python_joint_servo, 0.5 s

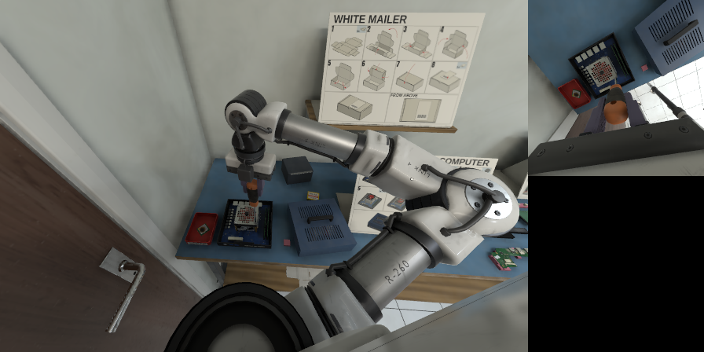R joints 82 104 -67 129 -65 99 85, 563 -85 247, 0 -1 -100, -56 -83 1, 31. Torso joints 676. Base. Head -16 45. Camera 248 -23 620, 68 -20 -71, -28 -96 0
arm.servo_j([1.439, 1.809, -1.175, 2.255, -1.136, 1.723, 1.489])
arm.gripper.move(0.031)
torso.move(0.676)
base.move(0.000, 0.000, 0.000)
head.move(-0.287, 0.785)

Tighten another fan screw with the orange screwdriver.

arm.servo_j([1.425, 1.792, -1.167, 2.260, -1.148, 1.733, 0.338])
arm.gripper.move(0.021)
head.move(-0.285, 0.785)
